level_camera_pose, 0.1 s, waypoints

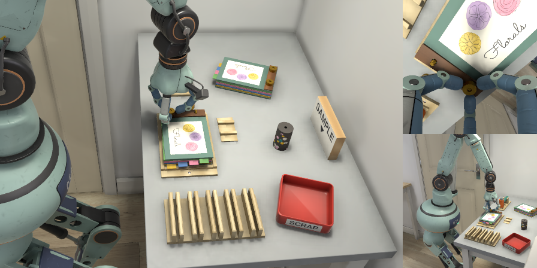R -20 719 763, -1 100 -1, -95 -1 -30, 24, tips 0 -20 132, 17 10 132, -17 10 132. Base. Camera 1558, 5 72 70, 100 -7 0
R495680441499600499405499470024t500500500i500500500m500500500 B500500500

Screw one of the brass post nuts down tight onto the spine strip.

R495680441499600499405499469023t500501500m501500500 B499500500
